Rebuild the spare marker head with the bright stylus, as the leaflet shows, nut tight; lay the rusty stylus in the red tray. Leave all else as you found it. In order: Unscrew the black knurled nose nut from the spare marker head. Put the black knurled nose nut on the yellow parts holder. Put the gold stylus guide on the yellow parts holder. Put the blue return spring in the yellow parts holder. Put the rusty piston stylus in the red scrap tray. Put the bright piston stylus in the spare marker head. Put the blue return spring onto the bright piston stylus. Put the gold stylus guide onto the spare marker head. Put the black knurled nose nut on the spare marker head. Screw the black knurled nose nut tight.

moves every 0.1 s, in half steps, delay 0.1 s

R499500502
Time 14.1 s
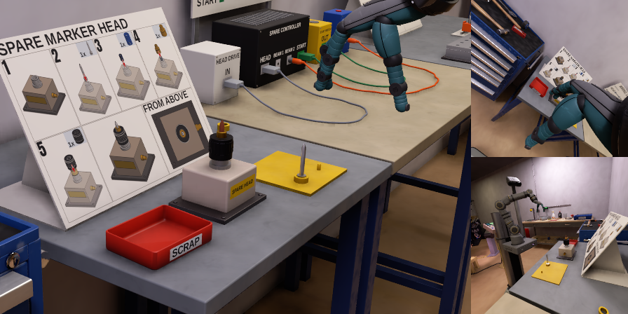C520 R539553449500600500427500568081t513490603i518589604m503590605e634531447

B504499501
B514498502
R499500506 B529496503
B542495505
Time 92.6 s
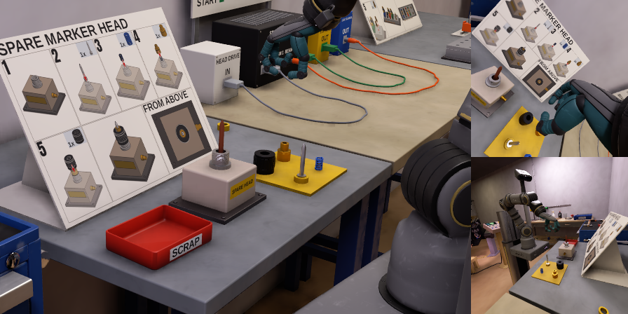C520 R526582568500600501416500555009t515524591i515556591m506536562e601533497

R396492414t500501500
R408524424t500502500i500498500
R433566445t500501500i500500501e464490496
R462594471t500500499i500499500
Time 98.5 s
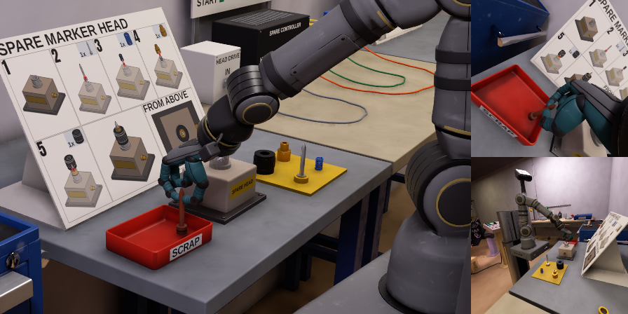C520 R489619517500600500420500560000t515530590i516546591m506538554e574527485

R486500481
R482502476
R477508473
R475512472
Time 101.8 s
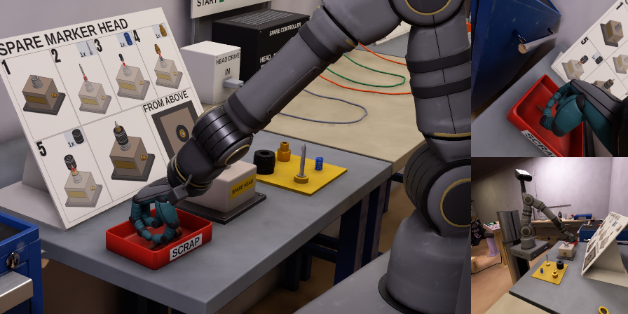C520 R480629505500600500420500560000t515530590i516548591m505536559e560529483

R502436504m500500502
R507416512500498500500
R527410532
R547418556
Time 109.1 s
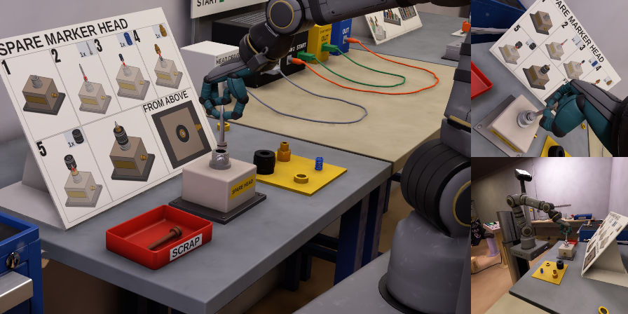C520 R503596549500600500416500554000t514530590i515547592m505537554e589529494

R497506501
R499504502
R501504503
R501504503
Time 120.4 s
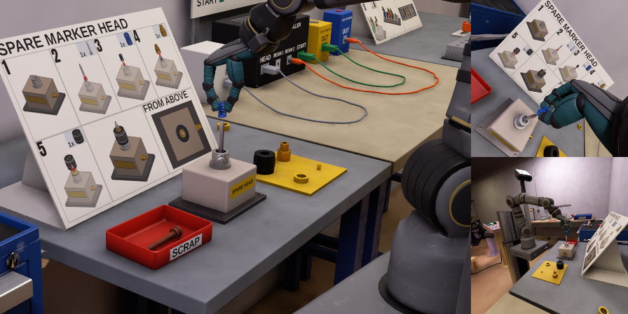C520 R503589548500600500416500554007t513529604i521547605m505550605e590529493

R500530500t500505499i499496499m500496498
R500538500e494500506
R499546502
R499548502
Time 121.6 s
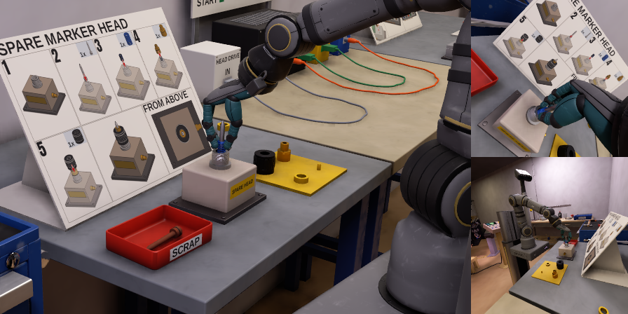C520 R503605548500600500416500554007t513528604i520547606m505549605e585528494

hold
hold
Rt500503499i500498499m500499499
R499496502t500500501i500499500m500499500
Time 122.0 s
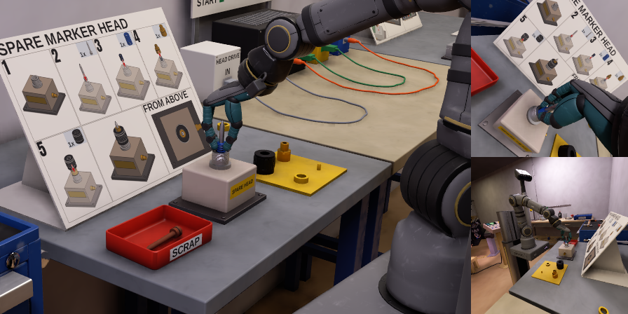C520 R503605548500600500416500554008t513528604i520547605m505549605e585528494

R499492502t500499500i500501500m500501500
R499486502t500498500i500502500m500502500
R502474501i500503500m500503500
R500460500t500497500i500503500m500503500
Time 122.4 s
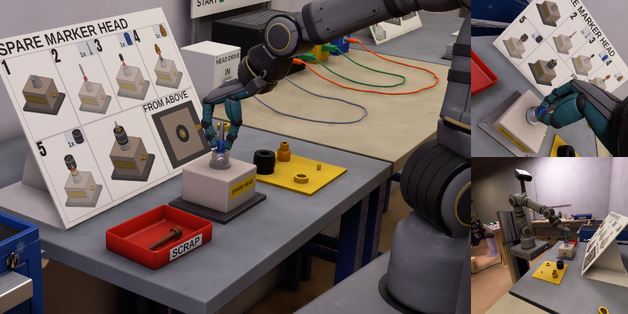C520 R503604548500600500416500554010t513526605i520548606m505550605e585528494

R502434501t500492500i500511500m500508500
R501410506t500490500i500513500m500510500
R513402525t500493500m500509500
R528412549t500496500e522506514
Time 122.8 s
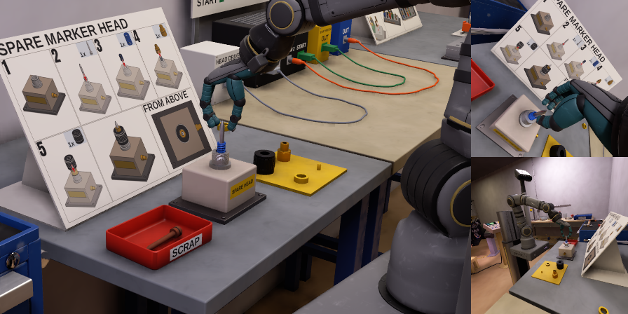C520 R503594549500600500416500554025t513520604i520557606m505557605e589529493

R546446580e514506523
R557480599e505508532
R563512612e498510539
R563528612e505516551
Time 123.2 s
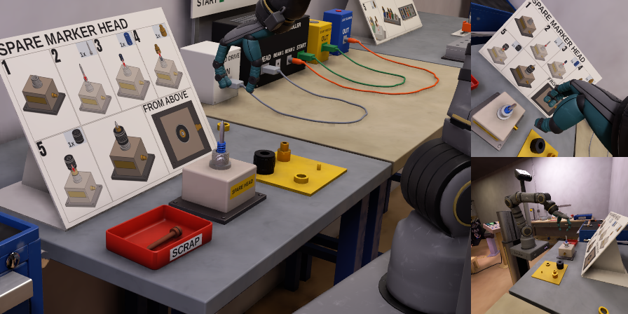C520 R510583560500600500416500554034t513516604i520563606m505563605e592530497

R562540611
R562550607
R560564603
R557576596
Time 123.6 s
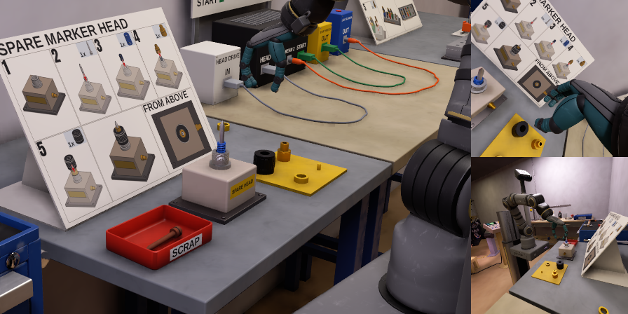C520 R521589579500600499416500554034t513516604i520563606m505563605e594534507

R547590585
R540598571
R528592549
R517580530
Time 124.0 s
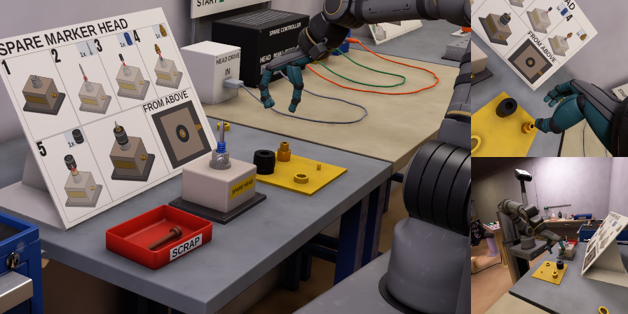C520 R530604595500600499416501554034t513516604i520563606m505563605e598543520

R507558514
R504542505
R500526500
R498518499
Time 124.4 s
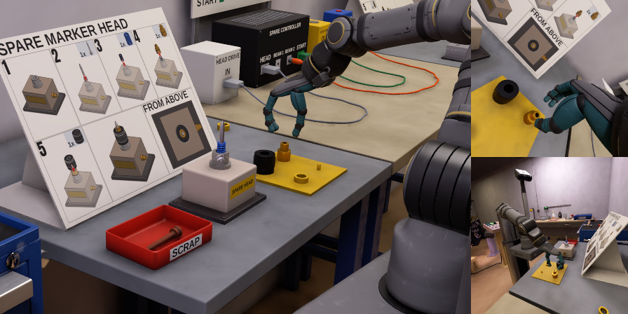C520 R533615599500600500416500554034t513516604i520563606m505563605e599548525

hold
hold
R500500500
hold
hold
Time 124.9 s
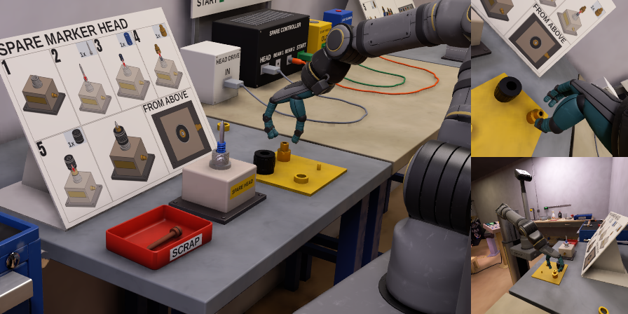C520 R532618598500600500416500554034t513516604i520563606m505563605e599548526

R502508501
R502516501
R502526501
R500530500
R500530500
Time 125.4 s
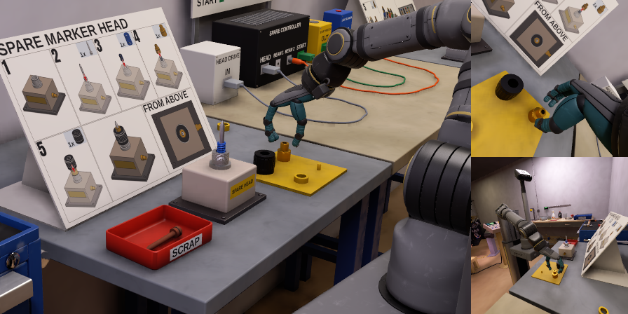C520 R533620598500600500416500554034t513516604i520563606m505563605e600549527

R500526500
R500518500
R500512500
R500508500
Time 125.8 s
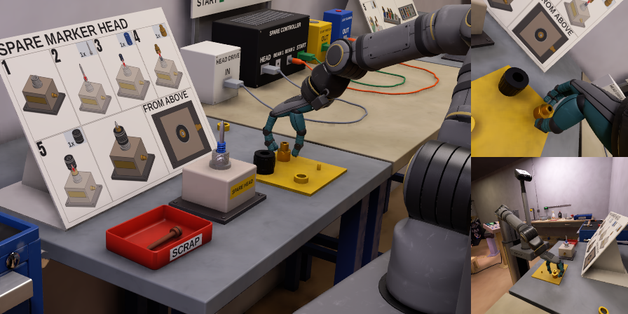C520 R533625599500600500416500554034t513516604i520563606m505563605e600550528

hold
hold
hold
Rt500503500i500496500m500497500
Rt500506500i500494500m500495500
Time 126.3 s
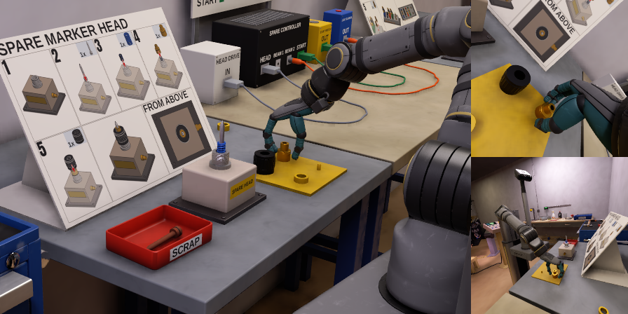C520 R533626598500600500416500554034t513516604i520563606m505563605e600551528

Rm500495500
Rt500505500i500494500m500495500
Rt500504500i500494500m500495500
Rt500504500i500494500m500495500
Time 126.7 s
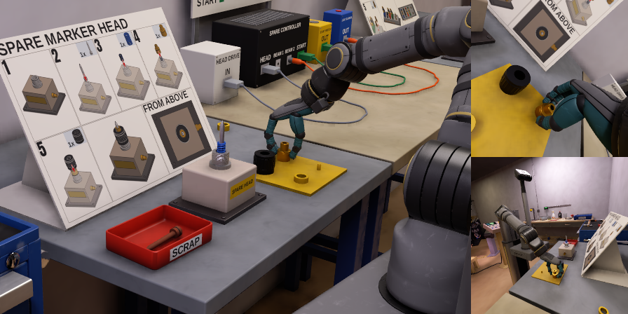C520 R533626598500600500416500554023t513521604i520557606m505558605e600551528

Rt500499500i499499500m500495500
Rt500503499i499497499m500499499
Rt501508498i499496499m500498499
Rt501512497i499495498m500498498
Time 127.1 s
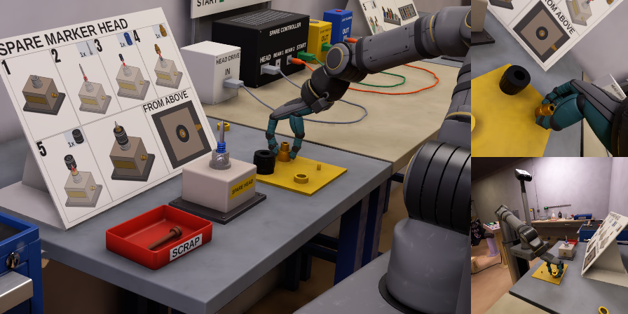C520 R533626598500600500416500554021t513521605i520554606m505554606e600551528

R499498502t501509498i499496499
R497496501i499495499m500496499
R497490501t501508498
R498486499i499494498
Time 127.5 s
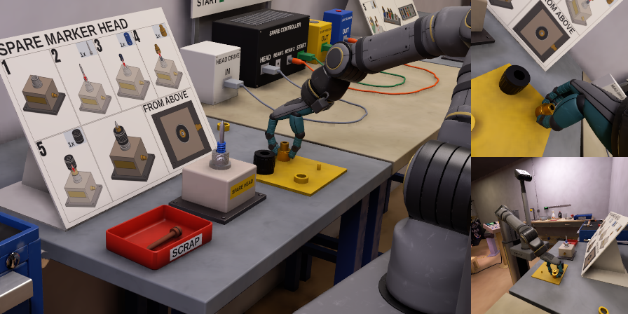C520 R533626599500600500416500554019t513523604i520554606m505555605e600551528

R500480500t500509498
R500472500m500496498
R500462500t501510497
R498446499t501511497m500495498
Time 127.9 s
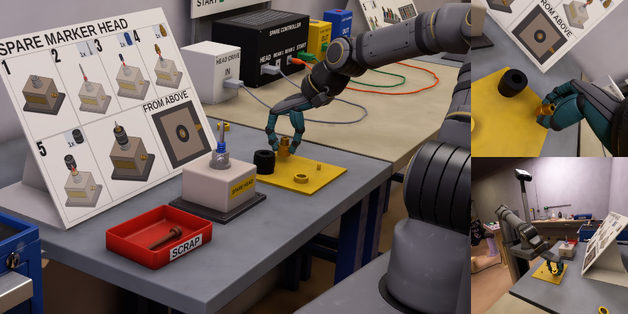C520 R533623598500600500416500554019t512523604i520554605m505554605e600550527

R498432496t501512497i499494498
R490412486
R482398472
R469394452e479450444
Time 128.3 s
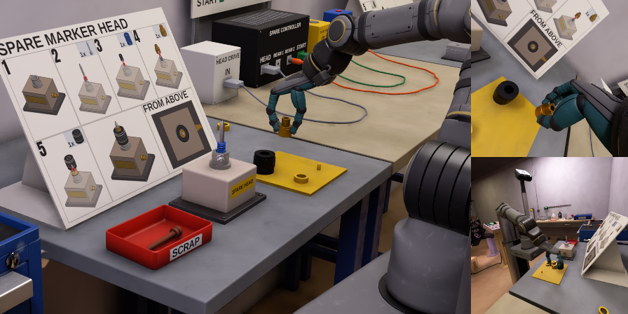C520 R532612598500600500416500554018t512523604i520554605m506554605e600546524

R460400436500500500500
R453410422
R448420414
R444432407
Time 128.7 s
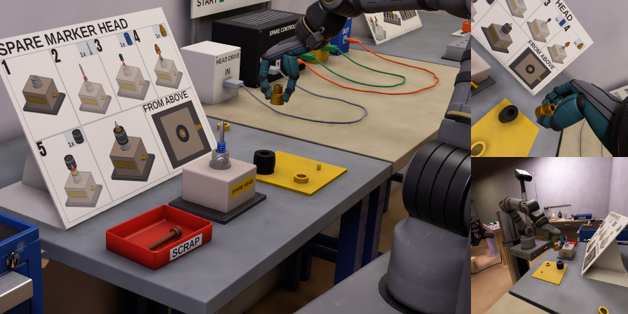C520 R526594588500600501416500555018t512523604i520554605m506554605e596537513

R441442403
R439454399
R437464395
R435478394
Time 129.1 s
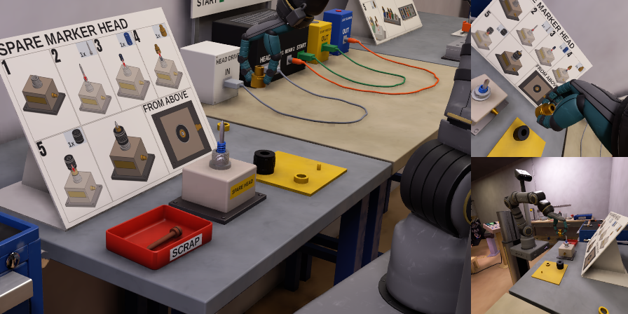C520 R516583571500600501416500555018t512523604i520554605m506554605e591531500

R437492395
R448516414
R464538438
R480546468
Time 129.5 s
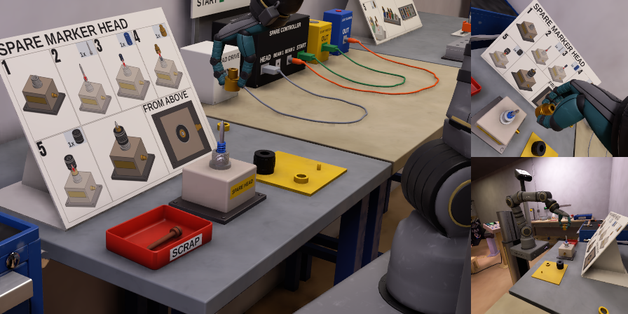C520 R505581553500600500416500555018t512523604i520554605m506554605e590529493

R491542487
R498532499
R500522500
R499512502
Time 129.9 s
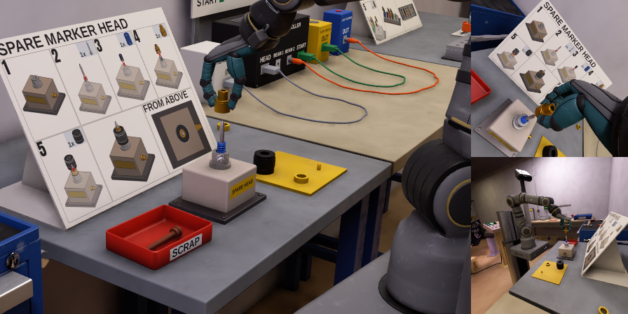C520 R503588548500600500416500555018t512523604i520554605m506554605e589529492

hold
hold
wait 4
R502502501
R502506501
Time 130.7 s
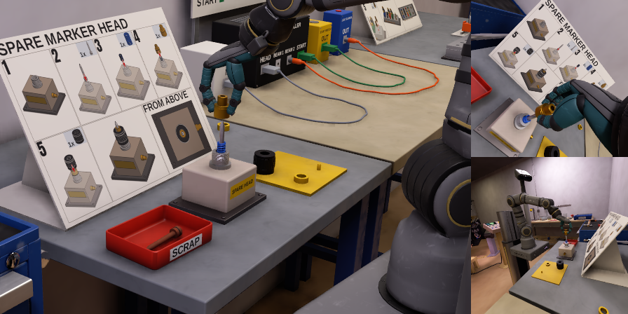C520 R503590549500600500416500554018t512523604i520554605m506554605e589529492

R502514501t502511497i499494499
R502518501
R502526501e498500506
R501532503
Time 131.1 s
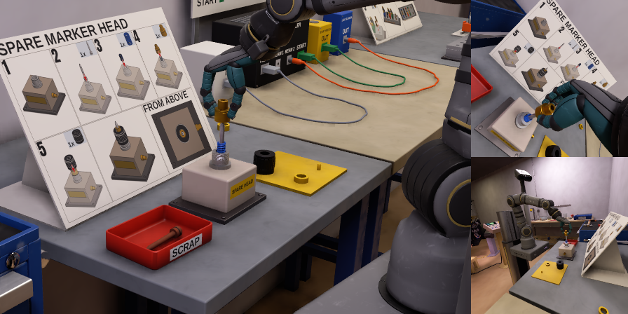C520 R503592548500600500416500554018t513523604i520554606m506554605e589529492

R501540503
R499540502
R500538500
R500530500
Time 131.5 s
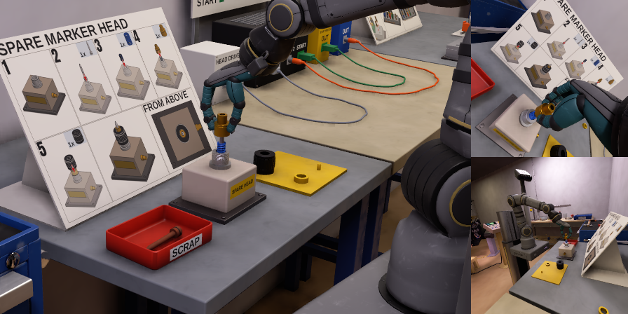C520 R503598549500600500416500554018t513523604i520554606m506554605e587528493

R500524500
R501518503
R499514502
R499510502
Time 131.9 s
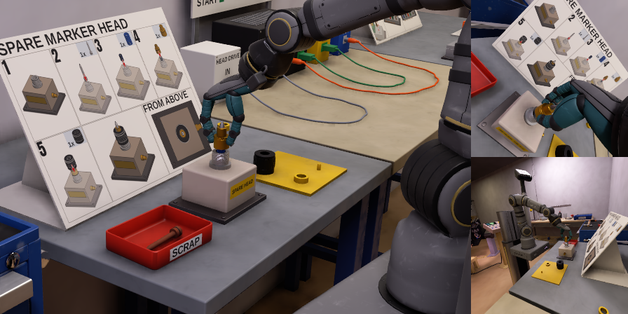C520 R503603548500600500416500554018t513523604i520554606m506554605e585528493

hold
hold
hold
Rt501508498i499495498m499496498
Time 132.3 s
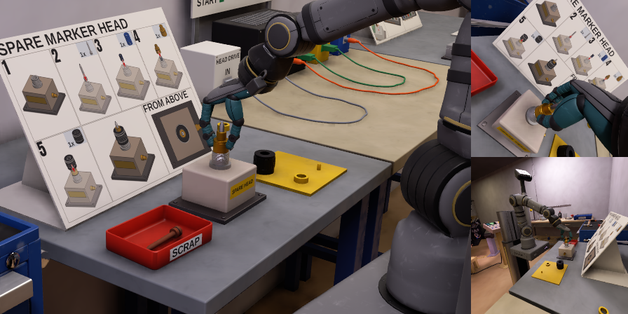C520 R503604549500600500416500554018t513523604i520554606m506554605e584528493

R500498500t500503500i500498500m500499500
R500492500t500499500i500501500m500501500
R500486500t500499500i500502500m501502500
R501472503t500498500i500502500m500502500
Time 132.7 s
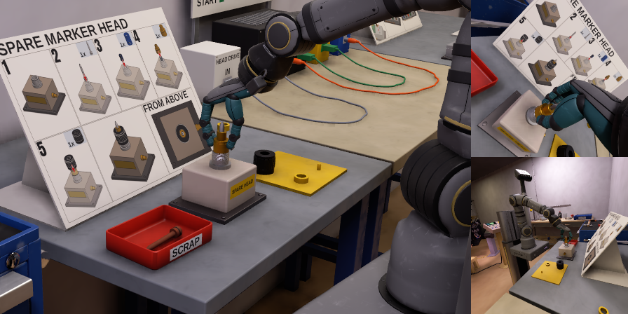C520 R503604548500600500416500554021t513522605i521555606m505555605e585528493

R501456503t500498500i500503500m500503500
R501428503500490500500t500495500i500507500m500505500
R505410510500480500500t500490500i500512500m500510500
R522418543500474500500t500489500i499512499m500511500e535514534
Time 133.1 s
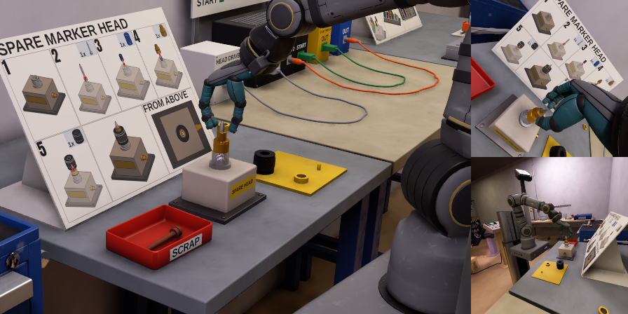C520 R503595549500600500415500552028t513518605i521560606m506559605e588528493

R541446577500472500500t500492500m500509500e528518552
R555488602500470500500
R560524610500470500500i500501500
R559556607500472500500
